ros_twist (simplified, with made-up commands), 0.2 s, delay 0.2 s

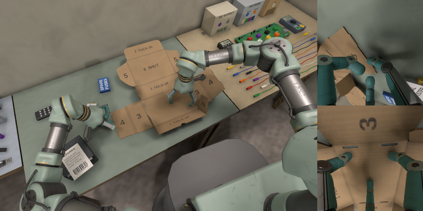R 522 -66 17, -1 0 -100, -87 50 1, 89, tips 0 -52 147, 45 26 147, -45 26 146. L 513 284 12, 4 -47 -88, -6 88 -47, 10, tips 0 0 147, 17 -10 108, -16 -9 108. Base. Camera 94 215 763, 49 -19 -85, -35 -94 1

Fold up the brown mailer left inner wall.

right_twist: {linear: {x: 0.000, y: 0.000, z: 0.000}, angular: {x: 0.00, y: 0.00, z: 0.00}}
right_gripper: {position: 0.089}
right_thumb: {thumb_x: 0.000, thumb_y: 0.000, thumb_z: 0.000}
right_index: {index_x: -0.004, index_y: -0.001, index_z: -0.005}
right_middle: {middle_x: 0.000, middle_y: 0.000, middle_z: 0.000}
left_twist: {linear: {x: -0.002, y: -0.005, z: 0.010}, angular: {x: 0.00, y: 0.00, z: 0.00}}
left_gripper: {position: 0.010}
left_thumb: {thumb_x: 0.000, thumb_y: 0.000, thumb_z: 0.000}
left_index: {index_x: 0.000, index_y: 0.000, index_z: 0.000}
left_middle: {middle_x: 0.000, middle_y: 0.000, middle_z: 0.000}
cmd_vel: {linear: {x: 0.000, y: 0.000}, angular: {z: 0.00}}
